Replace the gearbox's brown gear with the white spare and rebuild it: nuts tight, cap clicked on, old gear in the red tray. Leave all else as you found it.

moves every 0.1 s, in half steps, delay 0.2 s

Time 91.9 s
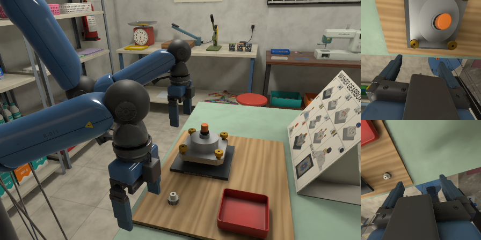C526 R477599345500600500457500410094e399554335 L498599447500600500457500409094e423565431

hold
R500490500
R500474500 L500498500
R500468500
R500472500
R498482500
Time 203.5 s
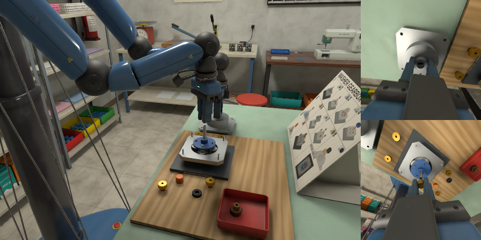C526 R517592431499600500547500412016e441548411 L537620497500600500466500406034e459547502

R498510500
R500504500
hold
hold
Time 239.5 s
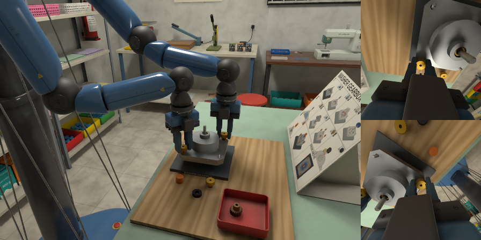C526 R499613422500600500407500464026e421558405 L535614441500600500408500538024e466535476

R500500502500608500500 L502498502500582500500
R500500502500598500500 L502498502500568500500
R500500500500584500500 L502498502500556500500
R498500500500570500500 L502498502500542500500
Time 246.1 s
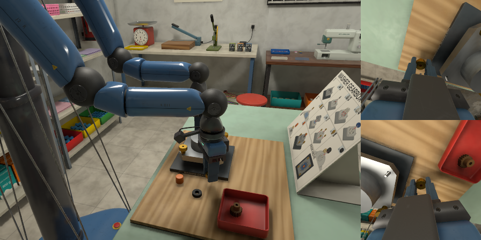C526 R519620397500600500533500406026e440550398 L514621466500600500497500400025e440556494

R512462527500392500500 L489464473500404500500
R515466529500392500500 L489466471500402500500
R515470531500392500500 L487468471500402500500
R513472529500392500500 L487472471498402500500
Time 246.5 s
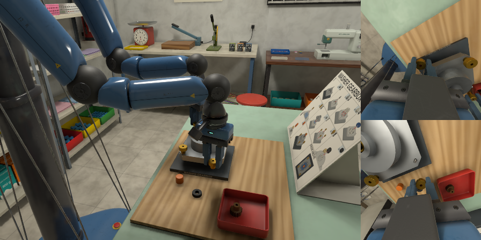C526 R521612401500600500592500460026e441549400 L512612462500600500565500424025e439556493

R513478529500392500500 L487480469498402500500
R513486529500392500500 L487488471500402500500
R512492525500392500500 L488492475500402500500
R510498521500396500500 L490498479498406500500
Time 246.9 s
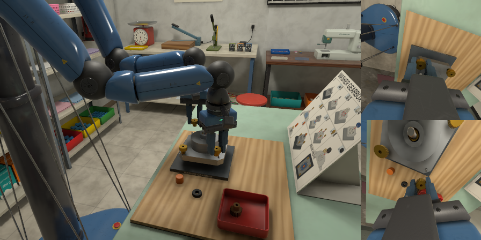C526 R524606408500600500591500542026e445547403 L510607455500600500599500490025e439556491

R507504515500416498500 L495504486498424500500
R505506510502440498500 L497506492500446500500
R500506504502468500500 L498506496500470500500
R500506500500490500500 L498508498
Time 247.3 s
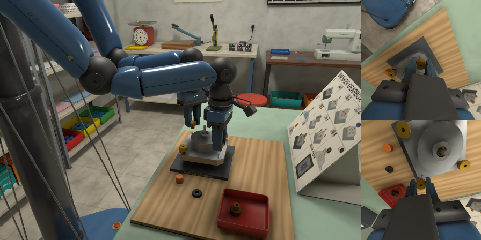C526 R527606413500600500537500593026e447545405 L508606450500600500584500555025e438555489

R500508500 L498510500
R500508500 L498508500
R500504500500500500500
hold
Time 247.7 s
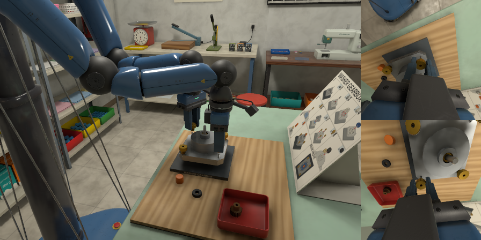C526 R527608413500600500523500597026e447545405 L507608450500600500576500565025e438555489

R498498500
hold
L500500500
R498504500 L500504502
R498508500 L500508502
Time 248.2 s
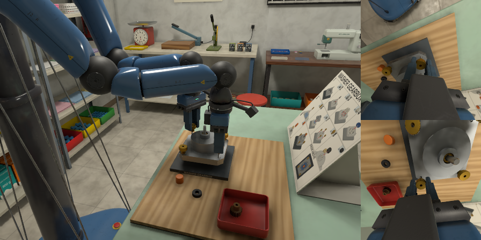C526 R527608413500600500523500597026e447545405 L507609450500600500576500565025e438556489

R498512500 L500512500
R500514500 L498516500
R500514500 L500514500
R500510500 L500510500
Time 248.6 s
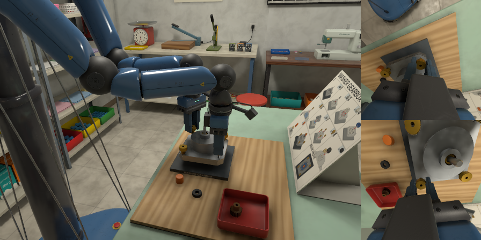C526 R527611413500600500523500597026e447545405 L507611450500600500576500565025e438556489

R500506500 L500504500
hold
hold
R498500500500548500500 L500500500500548500500
